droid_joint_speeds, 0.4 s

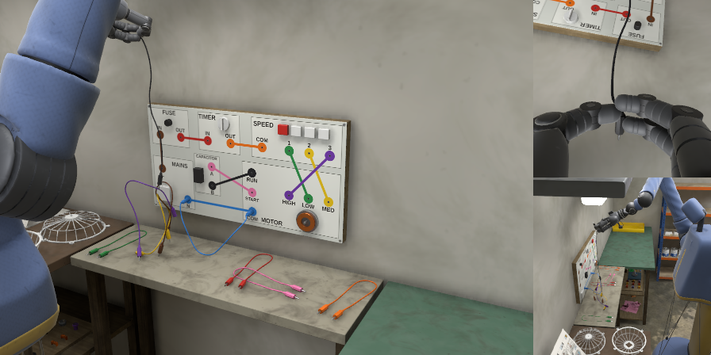R joints 153 8 -111 114 -69 -5 97, 735 122 1470, 86 2 -51, -8 99 -10, 0, tips 0 -13 160, 15 1 159, -15 12 160. Torso joints 700. Base. Camera -398 -933 1526, 83 48 -29, 50 -87 -1

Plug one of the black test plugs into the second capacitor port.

[0.08, -0.02, -0.01, 0.05, -0.03, -0.19, 0.08, 1.00, 0.000, 0.000, 0.000, 0.000, 0.000, 0.000, 0.000, 0.000, 0.000, -0.002, 0.000, 0.000, 0.000]
